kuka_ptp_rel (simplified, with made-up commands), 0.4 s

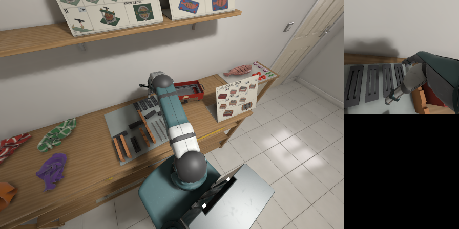R joints 20 68 62 20 32, 745 -213 108, 5 32 -95, 69 -69 -20, 96, tips 15 -13 123, 21 106 124, 4 106 125. Torso joints 793. Base. Head -38 53. Camera -1 127 896, 47 -37 -80, -62 -79 0

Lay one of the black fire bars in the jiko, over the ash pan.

PTP_REL {A1 0.16, A2 3.92, A3 -2.71, A4 -8.31, A5 -32.05}
